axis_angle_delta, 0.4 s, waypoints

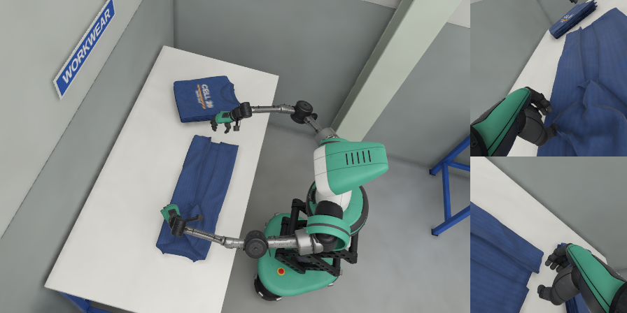R 638 -264 963, 0 0 -100, 100 -1 0, 41, tips 15 19 124, 21 75 125, 4 74 125, -12 75 122, -28 77 109. L 726 223 870, 5 -8 -100, -58 81 -10, 24, tips 16 -28 123, 21 -67 125, 4 -69 125, -13 -67 122, -28 -69 110. Base. Camera 477 905 2623, 3 -53 -85, -96 -24 12

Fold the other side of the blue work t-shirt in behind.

right position: 0.0 0.0 0.0; gripper: 4.1; thumb: 0.0 0.0 0.0; index: 0.0 0.0 0.0; middle: 0.0 0.0 0.0; ring: 0.0 -0.1 0.0; little: 0.0 0.0 0.0
left position: -1.7 4.2 6.8; rotation: 0.86 0.51 0.01 0.7; gripper: 3.4; thumb: 0.0 0.7 0.1; index: 0.0 -0.5 0.1; middle: 0.0 -0.3 0.1; ring: 0.0 -0.6 0.0; little: 0.0 -0.6 0.0
base: 0.0 0.0 0.0
